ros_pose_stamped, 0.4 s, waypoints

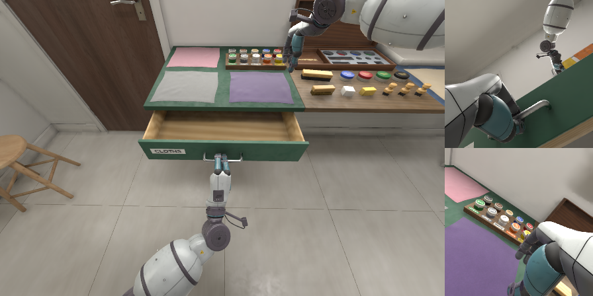R 936 -257 913, 4 1 -100, 100 0 4, 50, tips 21 23 153, 30 93 155, 6 93 155. L 599 6 710, 99 0 -15, -15 -1 -99, 0, tips 21 -51 152, 26 -65 155, 6 -60 153. Base. Camera 253 1 1223, 62 1 -79, 2 -100 0
right_pose: {position: {x: 0.9363, y: -0.2568, z: 0.9132}, orientation: {x: 0.706, y: 0.708, z: 0.015, w: 0.011}}
right_gripper: {position: 0.0503}
right_thumb: {thumb_x: 0.0212, thumb_y: 0.0227, thumb_z: 0.1534}
right_index: {index_x: 0.0300, index_y: 0.0933, index_z: 0.1546}
right_middle: {middle_x: 0.0056, middle_y: 0.0934, middle_z: 0.1548}
left_pose: {position: {x: 0.5994, y: 0.0056, z: 0.7101}, orientation: {x: -0.538, y: 0.532, z: -0.464, w: 0.461}}
left_gripper: {position: 0.0000}
left_thumb: {thumb_x: 0.0205, thumb_y: -0.0509, thumb_z: 0.1521}
left_index: {index_x: 0.0263, index_y: -0.0650, index_z: 0.1549}
left_middle: {middle_x: 0.0062, middle_y: -0.0604, middle_z: 0.1527}
base: {forward: 0.0000, left: 0.0000, turn_left: 0.000}

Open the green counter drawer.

right_pose: {position: {x: 0.9360, y: -0.2568, z: 0.9136}, orientation: {x: 0.706, y: 0.708, z: 0.015, w: 0.011}}
right_gripper: {position: 0.0505}
right_thumb: {thumb_x: 0.0215, thumb_y: 0.0230, thumb_z: 0.1534}
right_middle: {middle_x: 0.0057, middle_y: 0.0935, middle_z: 0.1548}
left_pose: {position: {x: 0.5888, y: 0.0055, z: 0.7111}, orientation: {x: -0.537, y: 0.532, z: -0.464, w: 0.462}}
left_gripper: {position: 0.0006}
left_thumb: {thumb_x: 0.0247, thumb_y: -0.0761, thumb_z: 0.1415}
left_index: {index_x: 0.0289, index_y: -0.0433, index_z: 0.1456}
left_middle: {middle_x: 0.0068, middle_y: -0.0553, middle_z: 0.1498}
